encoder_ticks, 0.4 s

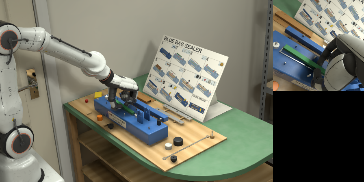R joints -9 -1 127 -28 20 27, 584 79 72, 3 1 -100, 100 -4 3, 2, tips 25 50 155, 26 82 157, 9 64 89, -15 61 79, -31 59 72. Torso joints 457. Base. Camera -321 -1293 960, 52 73 -44, 80 -60 -5
1946,2038,3496,1728,2271,2350,2,25,50,155,26,82,157,9,64,89,-15,61,79,-31,59,72,457,0,0,2048

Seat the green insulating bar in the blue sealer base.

1946,2038,3496,1727,2271,2351,7,25,47,155,25,86,157,9,63,90,-15,61,80,-30,59,72,457,0,0,2048
